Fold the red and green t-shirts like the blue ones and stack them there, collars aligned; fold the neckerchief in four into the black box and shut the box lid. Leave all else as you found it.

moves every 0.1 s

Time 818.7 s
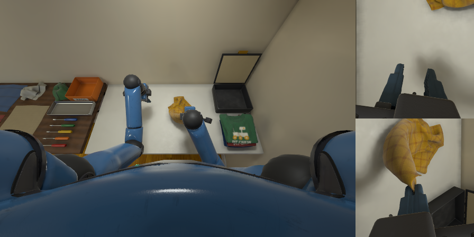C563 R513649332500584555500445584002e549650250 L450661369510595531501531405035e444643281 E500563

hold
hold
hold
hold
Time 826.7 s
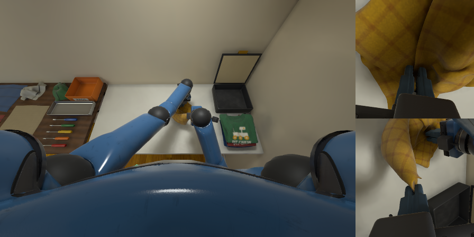C563 R521651333500586551500449586002e551650248 L505696379489599501403490479008e477615310 E500563

L500500500
hold
hold
L500500500500500500497
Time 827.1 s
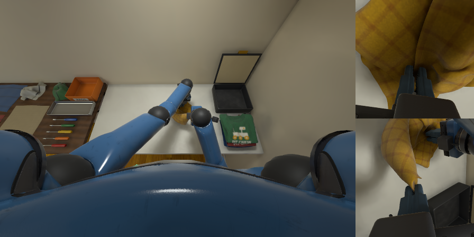C563 R521651333500586551500449586002e551650248 L505696379489599501403490479005e477615310 E500563

hold
L499501499500500500503
L500502499500500500495
L500502499
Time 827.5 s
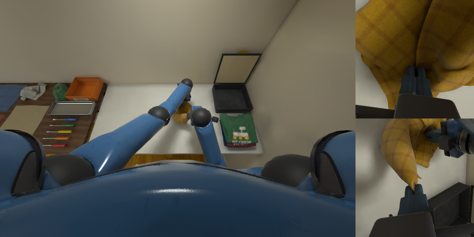C563 R521651333500586551500449586002e551650248 L505696380489599501403490479005e477615311 E500563

hold
hold
hold
hold
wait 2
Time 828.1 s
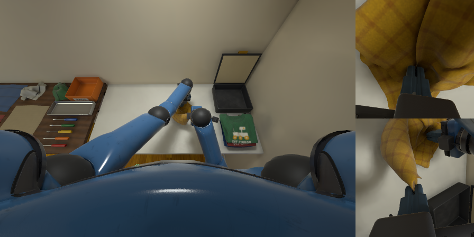C563 R521651333500586551500449586002e551650248 L505696380489599501403490479002e477615310 E500563

hold
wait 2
L499500499
L498497499500500499500
L497492500
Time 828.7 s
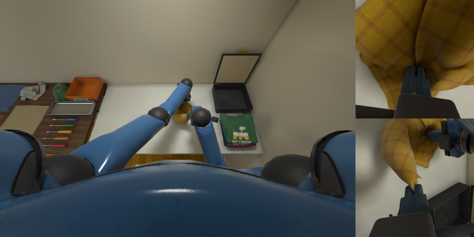C563 R521651333500586551500449586002e551650248 L505695379490599501403490479002e476616309 E500563

L497487500500500498500
L496484499500500497500
L496483499500500497500
L496484500501500498500
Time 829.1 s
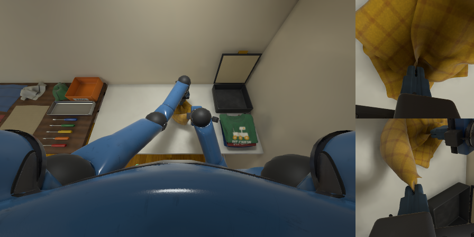C563 R521651333500586551500449586002e551650248 L503689379494600502402494479002e473621306 E500563

L496486500501500498500
L497489500
L498493500
L499497500
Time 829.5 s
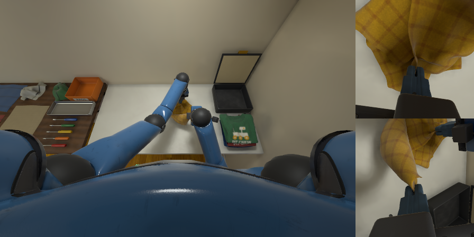C563 R521651333500586551500449586002e551650248 L502684379495600503402496479002e472623305 E500563

L500499500
hold
hold
R499499502 L496497500501497499500
R499498505 L491493500502494498500
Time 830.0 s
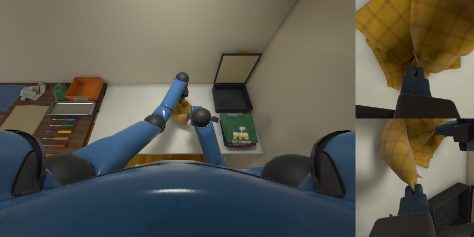C563 R521651334500586551500449586002e551650249 L501683379496600503403496477002e471624305 E500563

R498497509 L484488500503491498500
R497497511 L478485500504488498500
R497497511 L479486500504488498500
R498497509 L482487500504490498500
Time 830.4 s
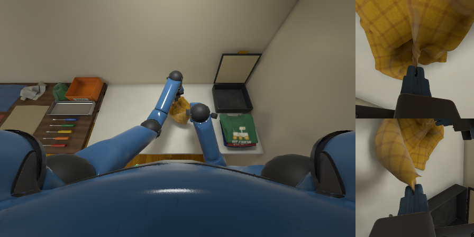C563 R520650338500586551500449586002e549650253 L493677379498600508407502462002e466629300 E500563

R498497509 L484488500503491498500
R498497509 L484488500503491498500
R498497509 L483488500503490498500
R498497509 L483487501504490498500
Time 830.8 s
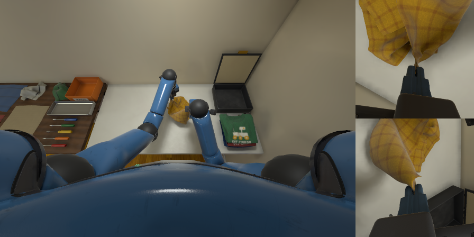C563 R519649342500586551500449586002e546649257 L486672379500599513414507449002e461632298 E500563

R497497510 L482487501504490498500
R497496511 L482487500504490498500
R497495513 L478483500505488497500
R496493516 L473479500506485496500
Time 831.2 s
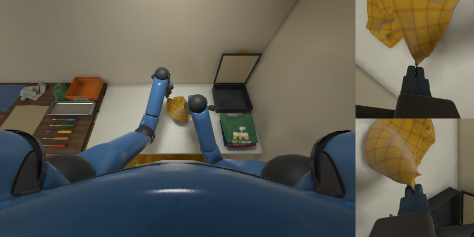C563 R518647347500586551500449586002e544648262 L477665380501598521424514437002e457635295 E500563

R495492518501500500500 L471478501507485495500
R495491519 L473480501507486495500
R495489520502500500500 L474480501507485495500
R494488520 L473480501508485495500
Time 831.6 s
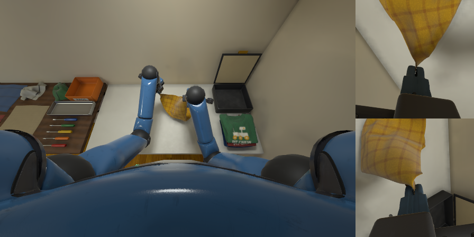C563 R515643356500585553500447585002e541646271 L465656380503595532442527423002e452638292 E500563

R494487521502500500500 L473479501508485495500
R493486521503500500500 L473479501508486494500
R493485521503500500500 L474479501508487494500
R493484520504500500500 L474479501509487494500
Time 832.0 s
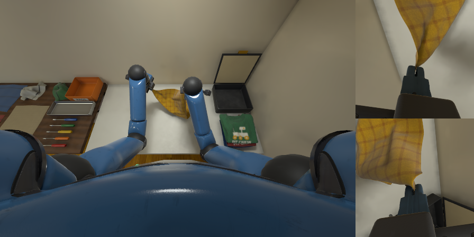C563 R512637365501583555500445583002e537643279 L453647380503590544462542417002e447639289 E500563

R494483519504500500500 L475479501509488495500
R495482517504500500500 L477478501508489495500
R496482515504500500500 L479478501508491495500
R496483512504500500500 L481477501508493496500
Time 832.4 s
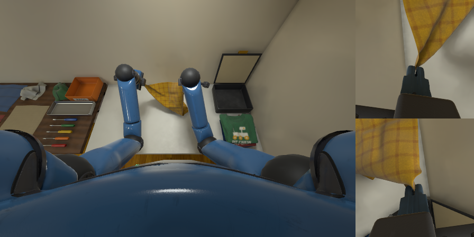C563 R510630373501580560500440580002e534639286 L443637381502583556480555419002e443640287 E500563

R496481510504500500500 L482476501507494497500
R497479509505500500500 L483474501507495497500
R497477508506500500500 L483472501508496497500
R497475507506500500500 L483469501508496497500
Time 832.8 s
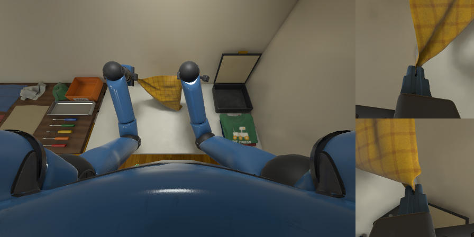C563 R508621377501575566500434575002e531636290 L435626381501576565489565424002e440639289 E500563

R498473507507500500500 L484468501508496496500
R498473507507500500500 L484468501508497496500
R498473506507500500500 L485470501507497497500
R498474505507500500500 L487472501507497497500
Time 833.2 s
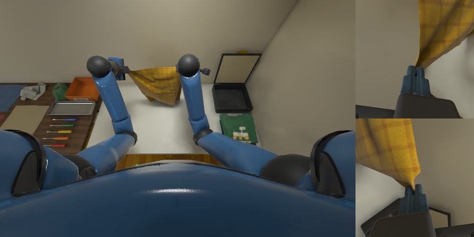C563 R507609380501568573500427568002e529633294 L428612382501568573497573432002e436637293 E500563

R498478504506500500500 L489475501506497498500
R499482504505500500500 L491479501505498498500
R499487503504500500500 L494485501503499499500
R499491501 L496490501502499499500
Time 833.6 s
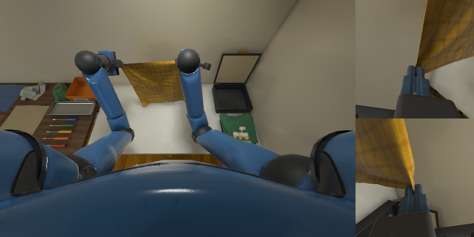C563 R507601382500562578500422562002e527631296 L424603382501563578501578437002e433634296 E500563

R500496500501500500500 L498495500
hold
hold
hold
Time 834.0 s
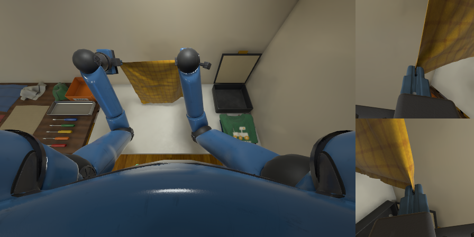C563 R507600382500561579500421561002e526630296 L423601382501562579502579438002e432634296 E500563

hold
hold
hold
hold
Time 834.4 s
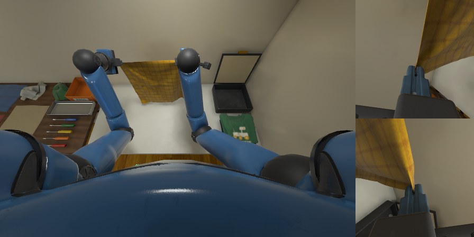C563 R507600382500561579500421561002e527630296 L423602382501562579502579438002e432634296 E500563

hold
hold
hold
hold
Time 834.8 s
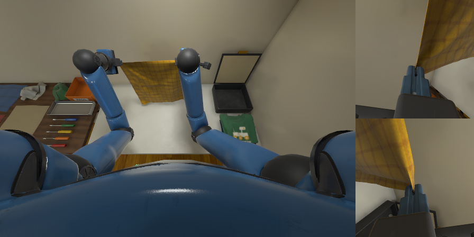C563 R507600382500561579500421561002e527630296 L423602382501562579502578438002e432634296 E500563

hold
hold
hold
hold
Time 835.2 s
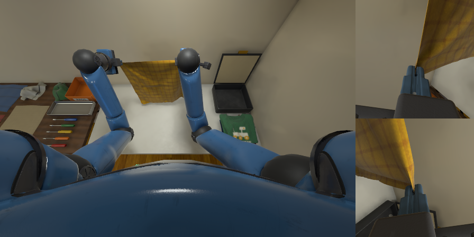C563 R507600382500561579500421561002e527630296 L423602382501562579502578438002e432634296 E500563

hold
hold
hold
hold
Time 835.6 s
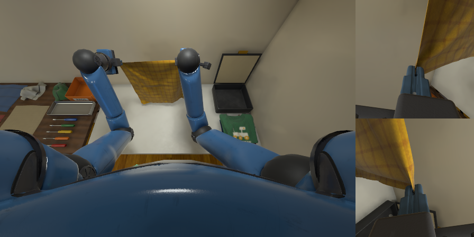C563 R507600382500561579500421561002e527630296 L423602382501562579502578438002e432634296 E500563

hold
hold
hold
hold
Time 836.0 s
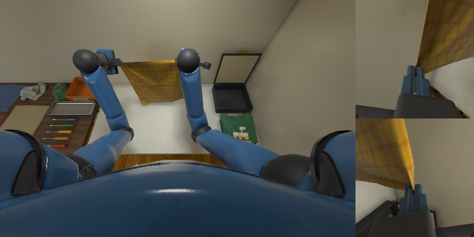C563 R507600382500561579500421561002e527630296 L423602382501562579502578438002e432634296 E500563

hold
hold
hold
hold
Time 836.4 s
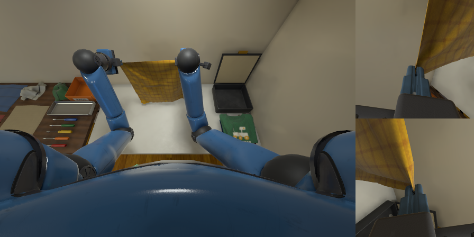C563 R507600382500561579500421561002e527630296 L423602382501562579502578438002e432634296 E500563

hold
hold
hold
hold
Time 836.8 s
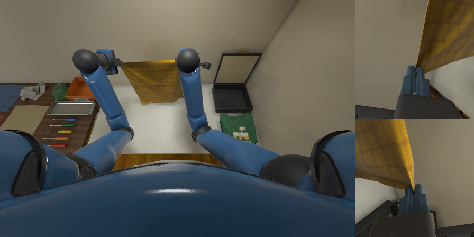C563 R507600382500561579500421561002e527630296 L423602382501562579502578438002e432634296 E500563

hold
hold
hold
hold
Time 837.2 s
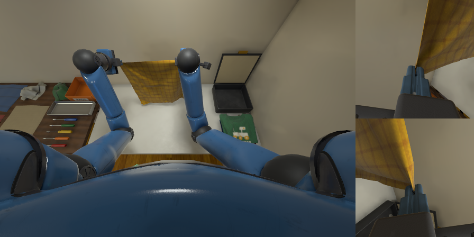C563 R507600382500561579500421561002e527630296 L423602382501562579502578438002e432634296 E500563

R501500503 L500500503
R501502507499500500500 L501500507
R501504512498500500500 L501499512499500500500
R501506516498500500500 L502499516498500500500
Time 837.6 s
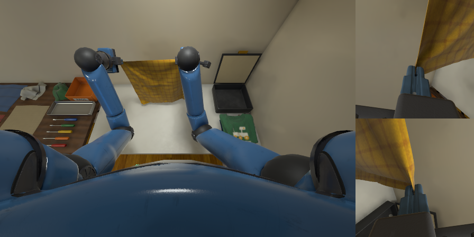C563 R507601385500563578500422563002e527629298 L424602385501563578502578437002e432633298 E500563

R501507518498500500500 L502500517497500500500
R501509516497500500500 L502501516497500500500
R500508512497500500500 L501500512498500500500
R500508507498500500500 L501500507498500501500
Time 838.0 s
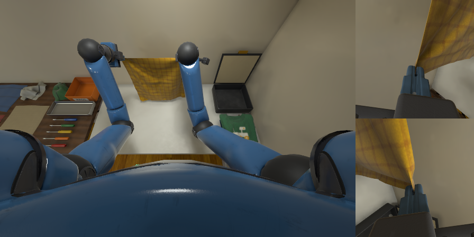C563 R507605392501566575500425566002e528627301 L424602392501566575502575434002e433629303 E500563

R500508499498500500500 L501502499498500500500
R501509491 L501504491498500500500
R500509484499500500500 L500508484
R500510479498500500500 L500511479498500500500
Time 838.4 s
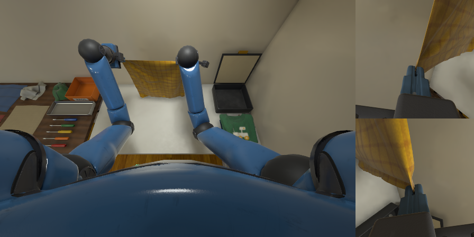C563 R507609389501568574500426568002e528630298 L424604389501568573501573432002e433630302 E500563

R500510476 L500511476
R500510477499500500500 L500511477499500500500
R500509478499500500500 L500510478499500500500
R500508480499500500500 L500509480
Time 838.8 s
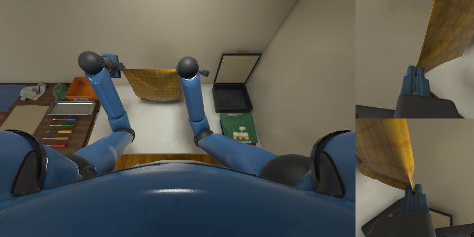C563 R507613380500569572500428569002e530635292 L425609379501569572501572431002e434636294 E500563

R500508481 L500508481499500500500
R500507481499500500500 L500507481
R500507480 L500507480
R500508480 L501508480
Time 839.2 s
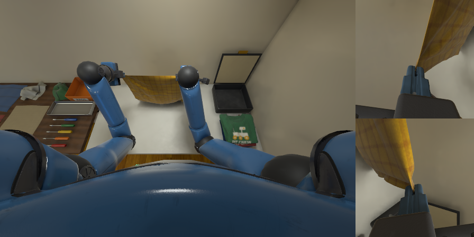C563 R507617371500570572500428570002e531639285 L425613370501570572501572430002e434640287 E500563

R500509480499500500500 L501508480499500500500
R500510480 L500510479
R500514478498500500500 L500514478498500500500
R500517476497500500500 L500518476497500500500
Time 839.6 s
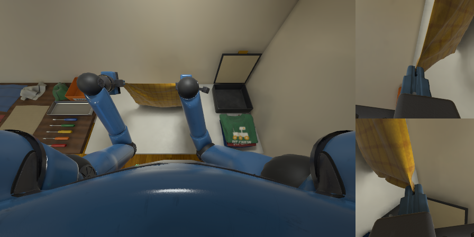C563 R507622362500571570500430571002e533642277 L425618361501571570501570429002e436644279 E500563

R500521475496500500500 L500521474496500500500
R500524474496500500500 L500524472496500500500
R501523475496500500500 L501524474495500500500
R500522478496500500500 L501522477495500500500
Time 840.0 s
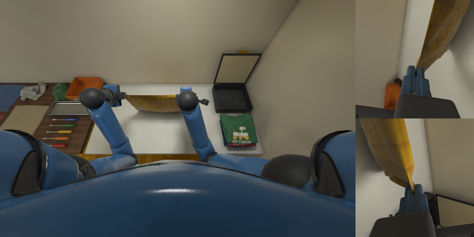C563 R507632351500575566500434575002e538647267 L425628350501575566501566425002e439648266 E500563

R500517484496500500500 L500517483
R500511490497500500500 L500512489498500500500
R500506495 L500506495
hold
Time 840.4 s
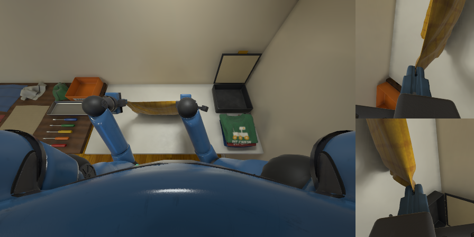C563 R507637345500577563500437577002e541648262 L425633344501577563501563423002e440649258 E500563

hold
hold
hold
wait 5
R500500499 L500500499499500499500
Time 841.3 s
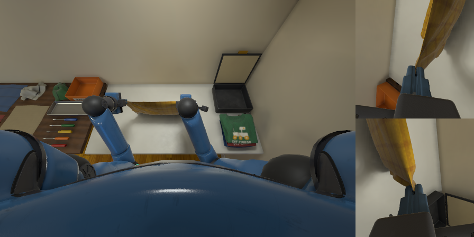C563 R507638345500577563500437577002e541648262 L425633344501578563501563422002e440649259 E500563

R500503497499500500500 L500503496
R500506493498500500500 L500507493498500500500
R500511488496500500500 L501511489496500500500
R501515484495500500500 L501515484495500500500
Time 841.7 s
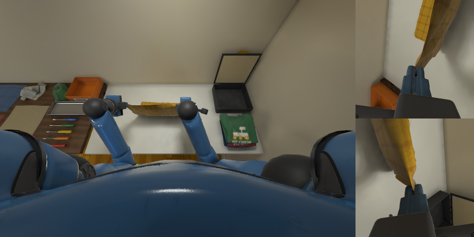C563 R507641342500580560500440580002e542649260 L425637340502580560501560420002e441650256 E500563

R501518482495500500500 L501518481495500500500
R501519481494500500500 L501520480494500500500
R501519481494500500500 L501520481494500500500
R500517483495500500500 L501518483494500500500
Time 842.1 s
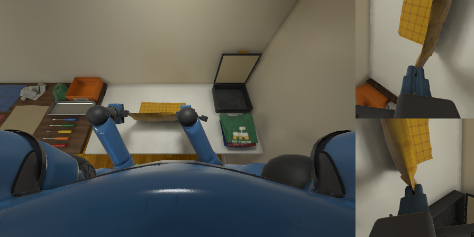C563 R508650333501585553500447585002e546650254 L426646332502585553501553415002e444650247 E500563

R500513488496500500500 L500513487496500501500
R501509492497500500500 L500508491497500501500
R500504496 L501504496
L500501499
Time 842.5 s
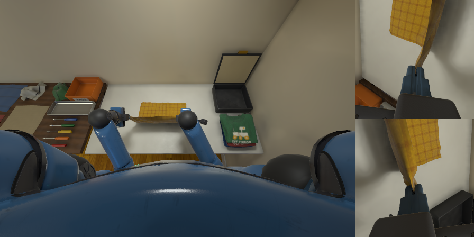C563 R508653330501586550500450586002e548650251 L426649329501587550501550413002e446650243 E500563

R500500500
L500500500
hold
hold
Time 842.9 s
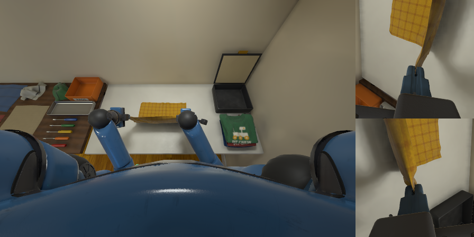C563 R508653330501586550500450586002e548650251 L426649329501587550501550413002e446650243 E500563

hold
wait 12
R501503501499500500500 L501503501499500500500
R502506502498500500500 L502506503498500500500
R503510503496500500500 L503510505496500500500
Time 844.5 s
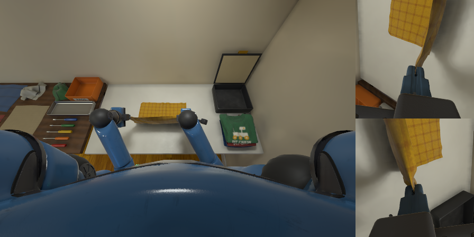C563 R508654331500587549500451587002e548650252 L426651330501587548501548413002e446650243 E500563

R504513505495500500500 L504514506495500500500
R503515506494500500500 L504516508495500500500
R502515507494500500500 L502515509494500500500
R501513509495500500500 L501513510494500500500
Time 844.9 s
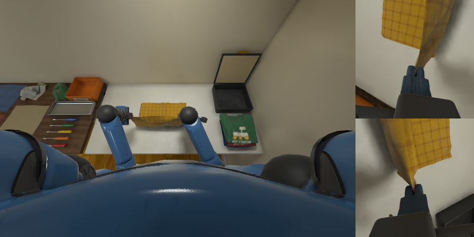C563 R509661333501591541500459591002e547650253 L428657333501591541501541409002e444650246 E500563

R501512511495500500500 L501512512494500499500
R500511513494500500500 L500513515494500500500
R500511516494500500500 L500513517494500500500
R500511517494500500500 L500512518494500500500
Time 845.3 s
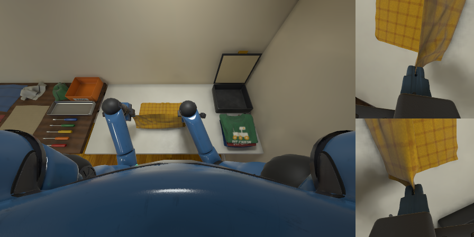C563 R510666339501594533500467594002e545649259 L428663339501595532501532405002e443650255 E500563

R500512517494500500500 L500512519494500500500
R501512518493500500500 L500513520494500500500
R500513519493500500500 L500514521493500500500
R500513520493500500500 L501515522493500500500
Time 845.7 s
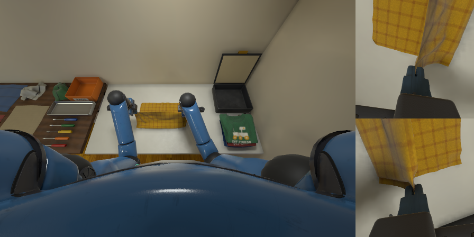C563 R510671346501597524500476597002e541647268 L428668347502597524501524403002e441648265 E500563

R500513520493500500500 L501514521493500500500
R500510516495500501500 L500511517495500500500
R500507510497500501500 L500507511497500500500
R501503504498500500500 L500503505498500500500
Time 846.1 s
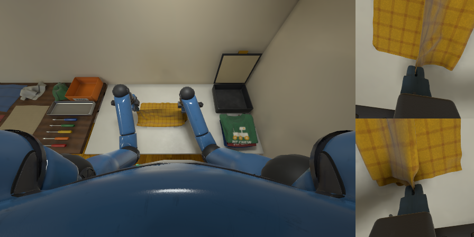C563 R510677354500599515500485599002e539644276 L428674356502599514501514401002e440646274 E500563

hold
hold
hold
hold
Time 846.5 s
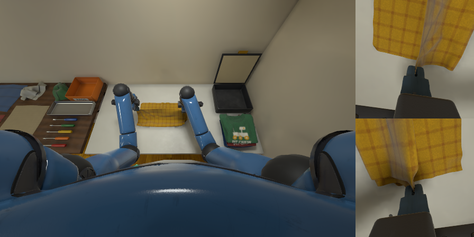C563 R510677355500599514500486599002e539644277 L428674356502599514501514401002e440645275 E500563

hold
R499495496502500500500 L500495495502500500500
R499489491504500500500 L500488490504500500500
R500482485506500500500 L499480483506500500500
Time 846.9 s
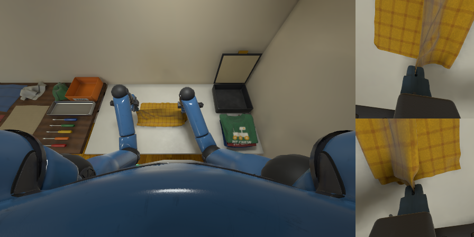C563 R510674352500598518500482598002e540645274 L428671353502598518501518402002e440646272 E500563

R500477481508500500500 L499475478508500500500
R499476479509500500500 L499474476509500500500
R499477479509500500500 L500476476509500500500
R500479480510500500500 L500478477509500500500
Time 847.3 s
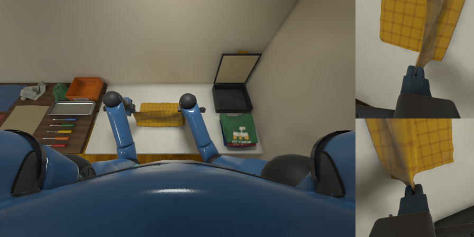C563 R509663343500595532500468595002e542648265 L428660343501595532501532405002e441649261 E500563

R500481481510500500500 L499479478509500500500
R500481481510500500500 L500480479510500500500
R500482480509500500500 L500482479510500500500
R500487481507500499500 L500486479508500500500
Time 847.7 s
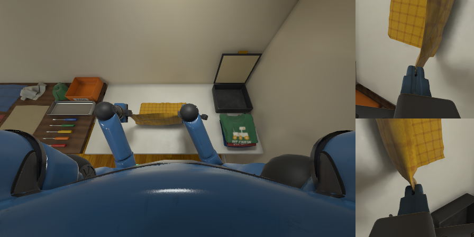C563 R509655334500589545500455589002e546650256 L428651334501589545501545411002e444650249 E500563

R500492483505500499500 L499491481505500500500
R500498485 L500498485
R500503488 L500504487
R500508489499500500500 L500508488499500500500
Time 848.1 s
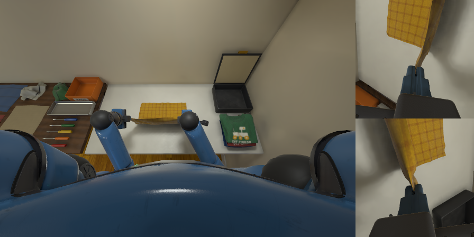C563 R509655328501588548499452588002e549650250 L427651327502588548501548412002e446650240 E500563

R500510489498500500500 L500510488498500500500
R500511489498500500500 L500511489498499500500
R500512489498500501500 L500512489498499500500
R500513489498500500500 L500513488498500500500
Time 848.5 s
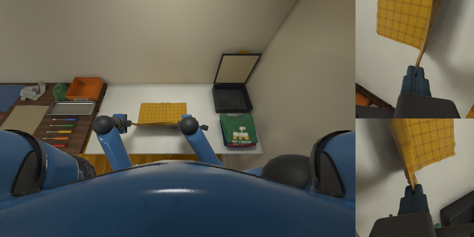C563 R509660323500589546500455589002e553650246 L428656322501589545501545411002e449649234 E500563

R500512488498500500500 L500513488
R500512488498500500500 L500513488498500500500
R500513488498500500500 L501513488497500500500
R500514490497500500500 L501513491
